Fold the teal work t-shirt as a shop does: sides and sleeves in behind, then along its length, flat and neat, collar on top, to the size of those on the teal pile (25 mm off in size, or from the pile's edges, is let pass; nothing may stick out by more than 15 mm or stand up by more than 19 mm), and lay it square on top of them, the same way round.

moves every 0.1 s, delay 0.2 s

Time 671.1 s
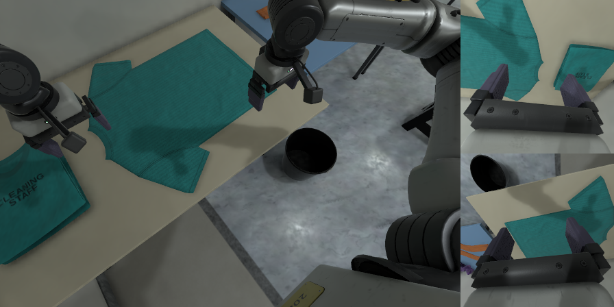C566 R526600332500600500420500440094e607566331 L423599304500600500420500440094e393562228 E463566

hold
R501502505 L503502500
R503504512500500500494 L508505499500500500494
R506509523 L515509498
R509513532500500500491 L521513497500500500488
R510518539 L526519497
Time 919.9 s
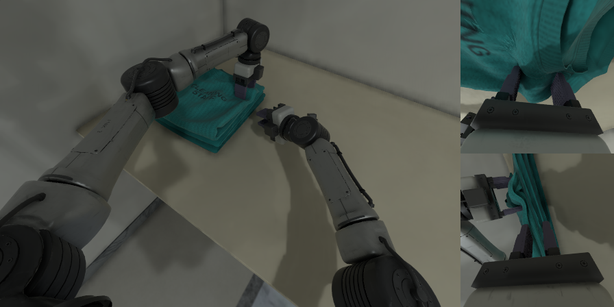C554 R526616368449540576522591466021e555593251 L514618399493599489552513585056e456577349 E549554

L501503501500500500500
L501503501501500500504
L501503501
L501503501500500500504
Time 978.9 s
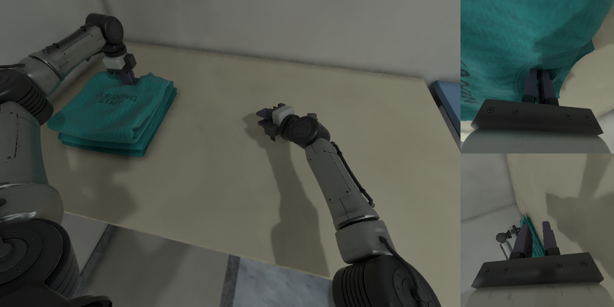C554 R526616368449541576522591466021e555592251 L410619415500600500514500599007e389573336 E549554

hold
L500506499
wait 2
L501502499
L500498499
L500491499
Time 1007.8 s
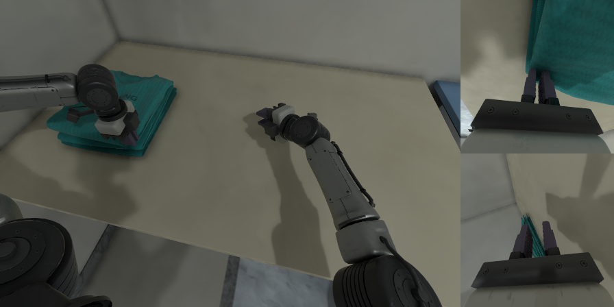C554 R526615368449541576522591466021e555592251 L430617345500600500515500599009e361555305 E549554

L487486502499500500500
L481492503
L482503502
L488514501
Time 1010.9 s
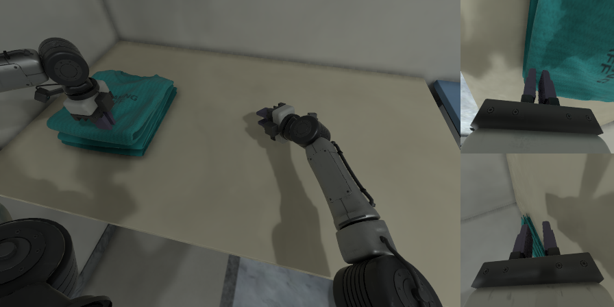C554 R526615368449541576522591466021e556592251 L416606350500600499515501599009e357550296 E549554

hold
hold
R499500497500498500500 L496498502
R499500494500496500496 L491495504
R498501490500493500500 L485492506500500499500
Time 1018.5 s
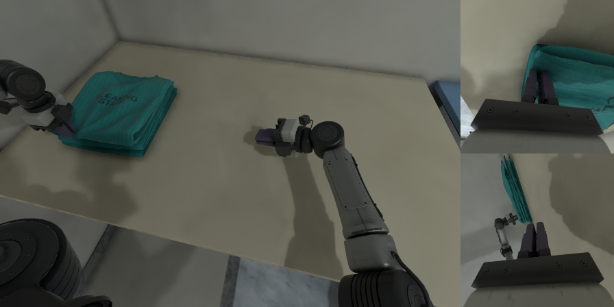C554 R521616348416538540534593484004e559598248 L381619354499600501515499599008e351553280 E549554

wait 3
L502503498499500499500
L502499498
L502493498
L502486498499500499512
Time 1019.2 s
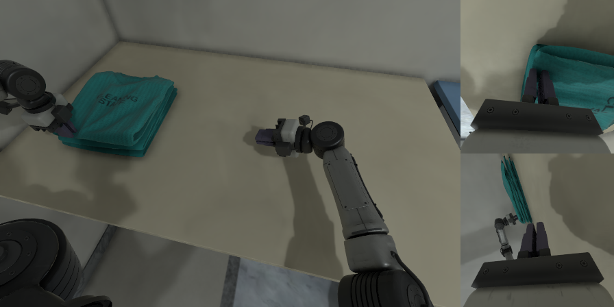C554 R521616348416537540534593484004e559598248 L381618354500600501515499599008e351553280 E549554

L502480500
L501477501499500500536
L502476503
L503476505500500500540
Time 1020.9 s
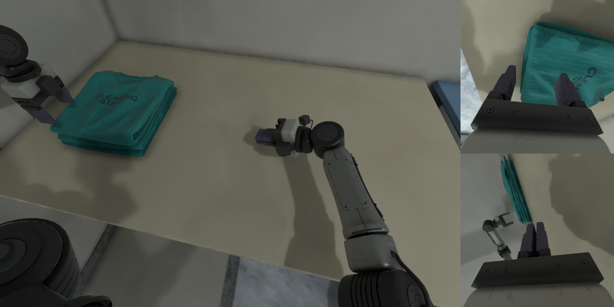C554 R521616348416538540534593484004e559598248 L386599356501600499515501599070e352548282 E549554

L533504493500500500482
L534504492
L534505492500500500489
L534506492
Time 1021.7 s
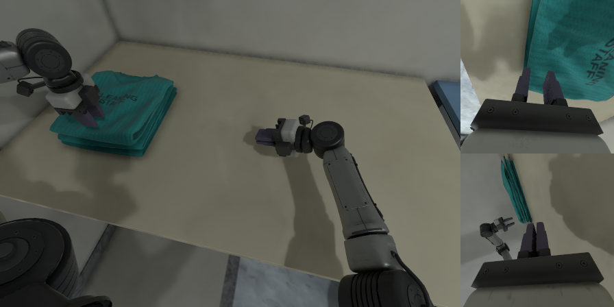C554 R521616348416538540534593484004e559598248 L411602350500600500514500599022e355549292 E549554

L526509493500501500497
L519508494
L513506496500500500500
hold
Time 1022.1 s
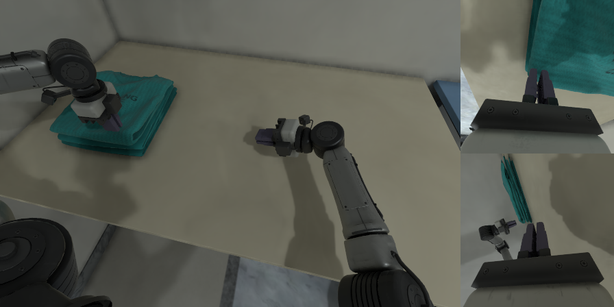C554 R521616348416538540534593484004e559598248 L424606347500600500515500599006e358551299 E549554

L502501500
L500500500
hold
L500501500
L501505499
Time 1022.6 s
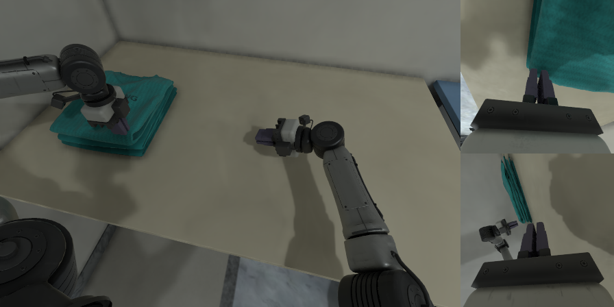C554 R521616348416538540534593484004e559598248 L427608346500600500515500599006e359552302 E549554

L502511499
L502515499
L501517500
L500517500
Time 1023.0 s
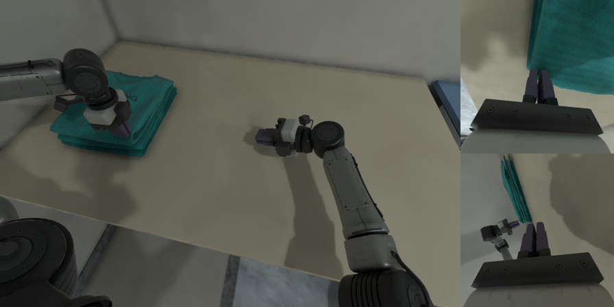C554 R521616348416538540534593484004e559598248 L428611346500600500515500599006e360552302 E549554

L500516500
L500510500
L500504500
hold
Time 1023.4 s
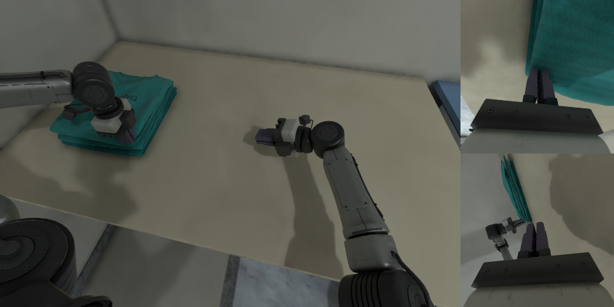C554 R521616348416538540534593484004e559598248 L428617346500600500515500599006e360552304 E549554

hold
hold
L499502499
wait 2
L500502500
hold
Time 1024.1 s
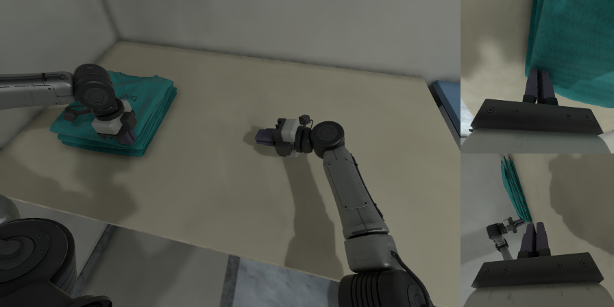C554 R521616348416538540534593484004e559598248 L428618346500600500515500599006e360552304 E549554

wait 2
L500501499
L502502499
L503502499
L503502499
L504502499
L505502498
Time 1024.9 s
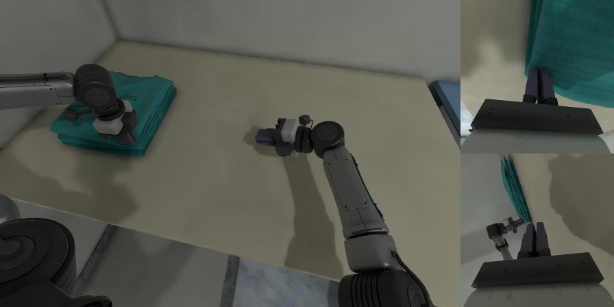C554 R521616348416538540534593484004e559598248 L429618346500600500515500599006e361553304 E549554

L505502498
L505503499
L505502499
L505502499
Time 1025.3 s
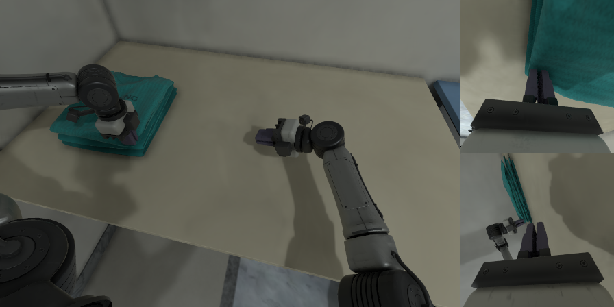C554 R521616348416538540534593484004e559598248 L430618346500600500515500599006e361553305 E549554

L506502498
L505502498
L505502499
hold
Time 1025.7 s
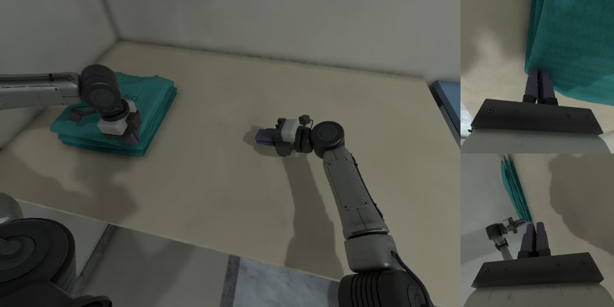C554 R521616348416538540534593484004e559598248 L431618346499600500514500599006e362553307 E549554

hold
hold
L502493499
L502484500500500499505
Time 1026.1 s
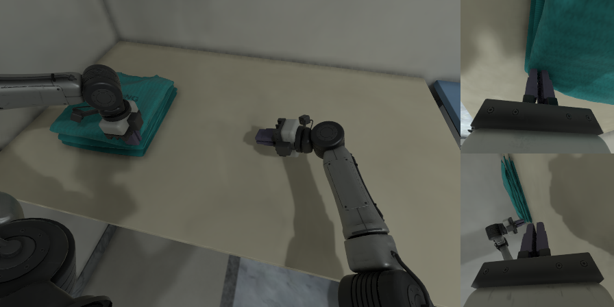C554 R521616348416538540534593484004e559598248 L432618346499600500515500599006e362554307 E549554

L502481502
L502484506500500499519
L504488512
L505492518499500500527
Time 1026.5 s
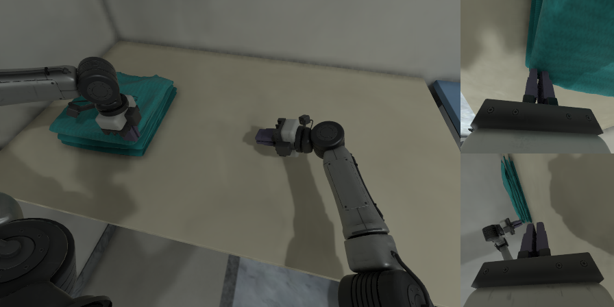C554 R521616348416538540534593484004e559598248 L432613346500600500514500599006e362553307 E549554

L506497520
L506502519
L504510513
L502516507
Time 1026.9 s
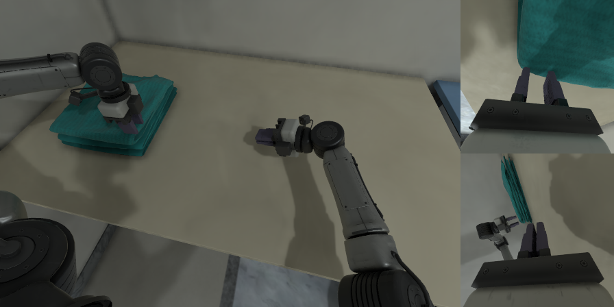C554 R521616348416538540534593484004e559598248 L434610352501600499514501599032e364555311 E549554

L501520502
L500520501
L500513500
hold
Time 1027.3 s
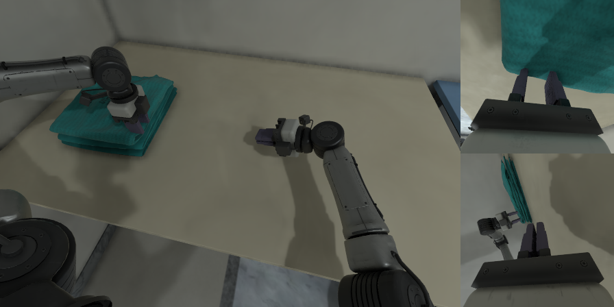C554 R521616348416538540534593484004e559598248 L435615356500600499515501599033e366557314 E549554

hold
hold
L500504500
L500506500
L500507500
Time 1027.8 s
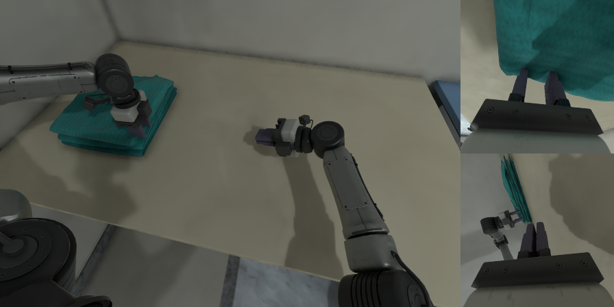C554 R521616348416538540534593484004e559598248 L435618356500600499514501599033e367557314 E549554

L500507499
L500508499
hold
L500508499
L500509499500501499500
hold
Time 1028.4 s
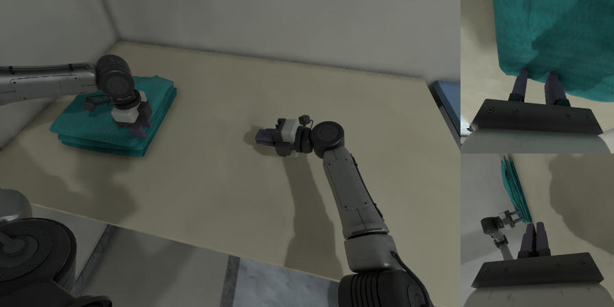C554 R521616348416538540534593484004e559598248 L435619356500600499514501599032e367557314 E549554

hold
L500499501
L501490502
L501485505
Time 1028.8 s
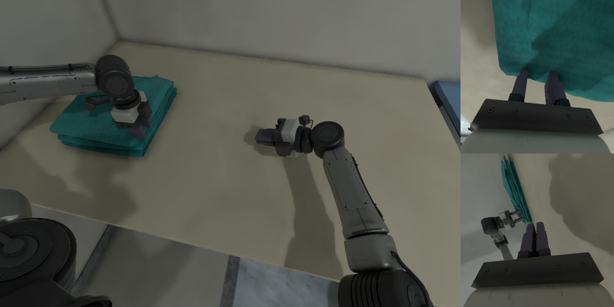C554 R521616348416538540534593484004e559598248 L435618356500600499515501599032e367557314 E549554

L501482508
L502485513
L503488518501500500500
L504494520
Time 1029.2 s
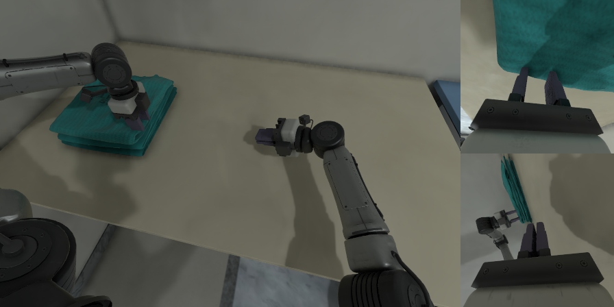C554 R521616348416538540534593484004e559598248 L436612358501600499515500599033e367557315 E549554

L504498521
L503501521
L503502522500500501500
L503504522
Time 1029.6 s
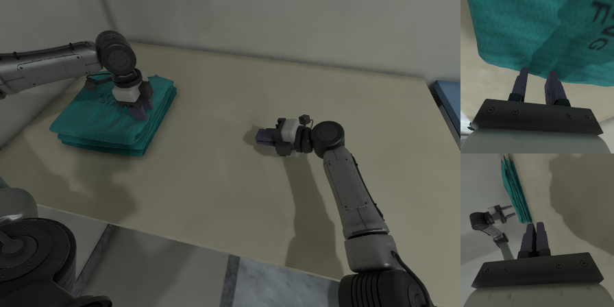C554 R521616348416538540534593484004e559598248 L437610367501600500515500599033e370559319 E549554

L503507521
L502511516
L501514510
L501519504
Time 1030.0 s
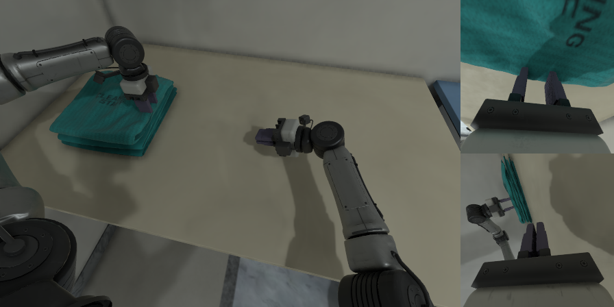C554 R521616348416538540534593484004e559598248 L438612376500600500515500599033e374563324 E549554

L500520501
L500514499
hold
hold
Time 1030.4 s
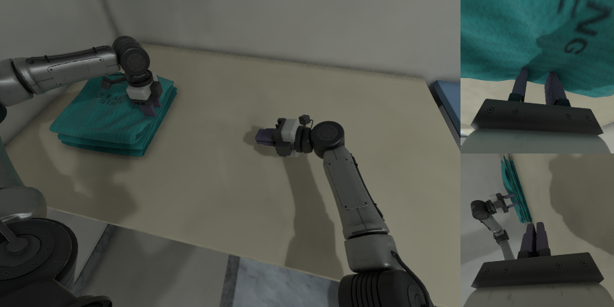C554 R521616348416538540534593484004e559598248 L439619378500600500515500599033e376565326 E549554

hold
L500507499
L500508499
L500510499
hold
L500510499
L500511499
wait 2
L500501500
L500492501
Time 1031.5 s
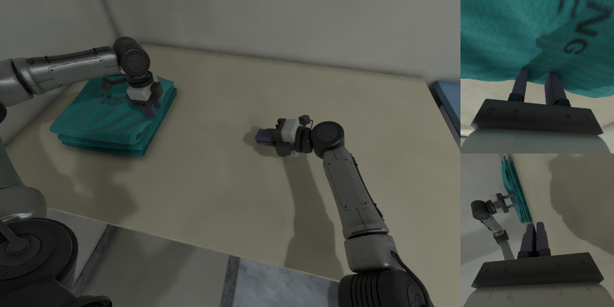C554 R521616348416538540534593484004e559598248 L439619377500600500515500599033e376565326 E549554

L501487504
L501483507
L502485513
L502488517
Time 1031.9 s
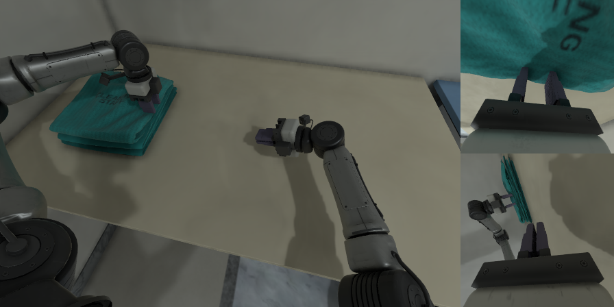C554 R521616348416538540534593484004e559598248 L439615379500600500515500599033e376565326 E549554

L503494519
L503498520
L503501521
L503502521
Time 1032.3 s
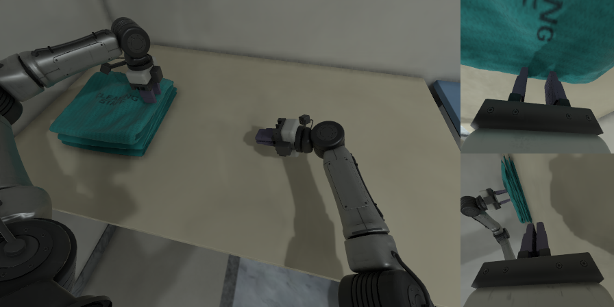C554 R521616348416538540534593484004e559598248 L440611386500600500515500599033e380567329 E549554

L503504522
L503507521
L502511515
L502514509
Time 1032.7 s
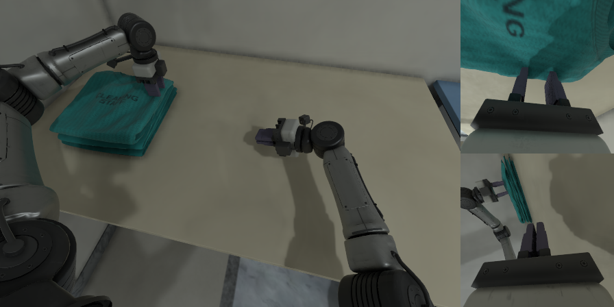C554 R521616348416538540534593484004e559598248 L441612395500600500515500599033e385572334 E549554

L500518504
L500520501
L500514499
L500509499
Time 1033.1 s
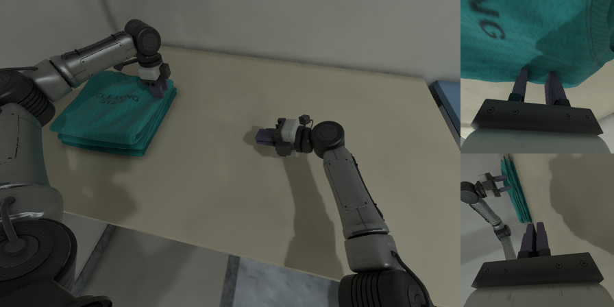C554 R521616348416538540534593484004e559598248 L442618398500600500515500599033e389574336 E549554

hold
hold
hold
hold
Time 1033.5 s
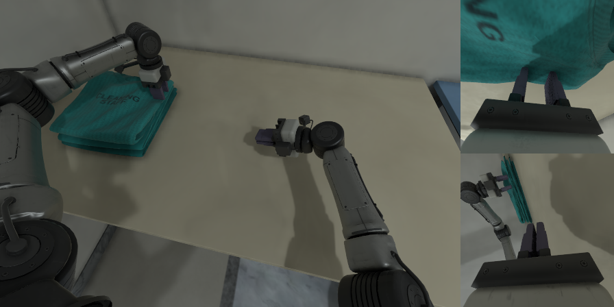C554 R521616348416538540534593484004e559598248 L442618398500600501515499599032e388574336 E549554

L500510499
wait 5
L500506498
L500502498
L499495499
L498487500499500499507
L496480500
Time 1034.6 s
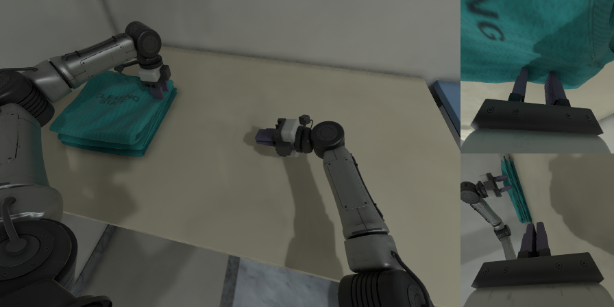C554 R521616348416538540534593484004e559598248 L442618398500600500515500599033e388574336 E549554

L494477500499500500519
L491477500
L489479500500500500532
L485480499
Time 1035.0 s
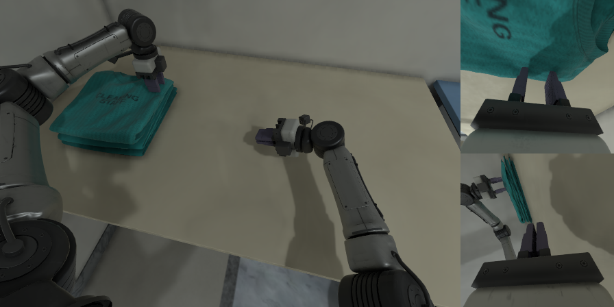C554 R521616348416538540534593484004e559598248 L440610398500600499515501599034e388573336 E549554

L481481498500500500529
L477482498
L476484498500500500520
L476486498
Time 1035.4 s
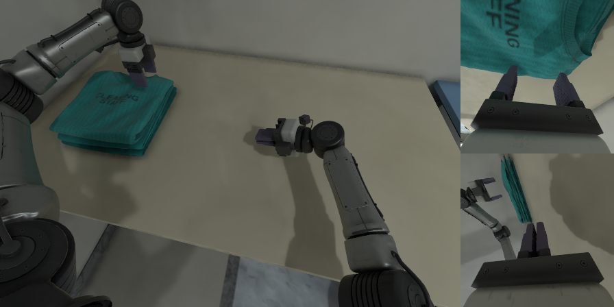C554 R521616348416538540534593484004e559598248 L433602398500600499515501599070e386571334 E549554

L478489498500500500506
L482493499
L487496499
L493498500
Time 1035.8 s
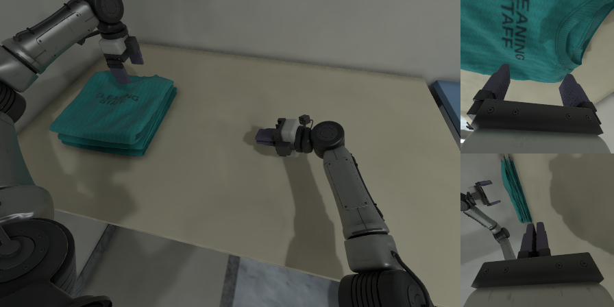C554 R521616348416538540534593484004e559598248 L423596397500600499515501599090e381567330 E549554

L498499500
hold
hold
L497500501
L493499502
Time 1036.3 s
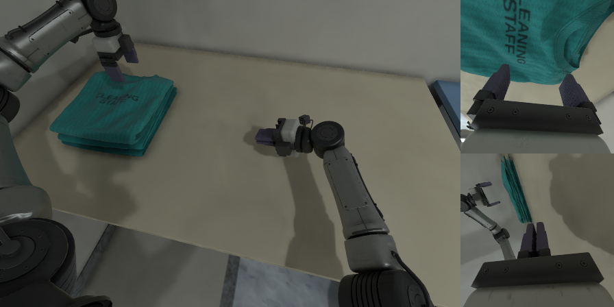C554 R521616348416538540534593484004e559598248 L421595397500600499515501599090e379566329 E549554

L487498504
L483498505
L480497507
L478497507
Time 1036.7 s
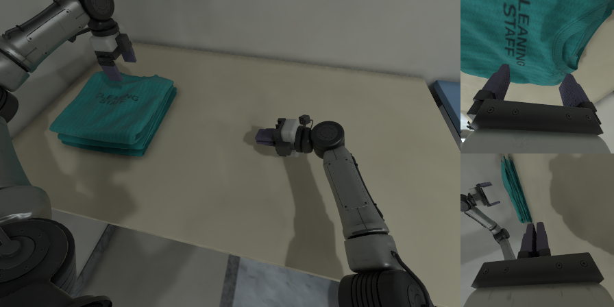C554 R521616348416538540534593484004e559598248 L418595398500600499515501599090e379566328 E549554

L479497507
L482497506501500500500
L486498505
L490498503
